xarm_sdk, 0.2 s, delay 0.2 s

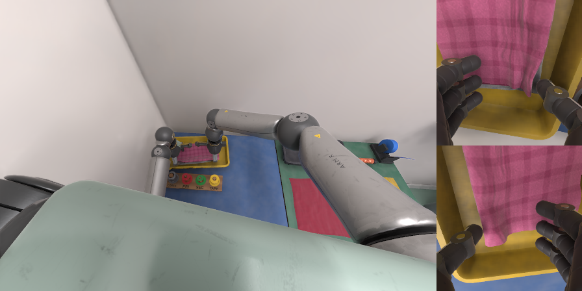R 500 121 49, 9 3 -99, 96 27 10, 59, tips 0 -39 145, 23 37 147, 0 37 147, -23 37 147. L 440 317 47, 10 3 -99, -95 -28 -11, 59, tips 0 39 145, 23 -38 147, 0 -38 147, -23 -38 147. Base. Camera 122 17 776, 51 11 -85, 22 -98 0
right.set_servo_cartesian([500.2, 121.2, 49.1, 174.2, -0.4, 105.9])
right.set_gripper_position(395)
right.move_thumb(0.0, -39.0, 145.3)
right.move_index(23.0, 36.5, 147.0)
right.move_middle(0.0, 37.3, 146.7)
right.move_ring(-23.0, 37.3, 147.1)
left.set_servo_cartesian([439.9, 317.3, 47.1, -174.0, 0.2, -73.6])
left.set_gripper_position(401)
left.move_thumb(0.0, 39.3, 144.9)
left.move_index(23.0, -38.0, 146.7)
left.move_middle(0.0, -37.9, 146.8)
left.move_ring(-23.0, -37.7, 146.9)
base.move(0.0, 0.0, 0.0)

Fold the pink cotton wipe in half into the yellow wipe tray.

right.set_servo_cartesian([487.7, 102.3, 118.0, 171.5, -0.2, 106.2])
right.set_gripper_position(431)
right.move_thumb(0.0, -42.2, 145.0)
right.move_index(23.0, 40.2, 146.5)
right.move_middle(0.0, 39.8, 146.5)
right.move_ring(-23.0, 39.8, 147.0)
left.set_servo_cartesian([432.7, 310.1, 115.4, -171.7, -0.1, -73.6])
left.set_gripper_position(429)
left.move_thumb(0.0, 41.5, 144.8)
left.move_index(23.0, -39.6, 146.6)
left.move_middle(0.0, -39.5, 146.6)
left.move_ring(-23.0, -40.0, 146.6)
base.move(0.0, -0.1, 0.0)
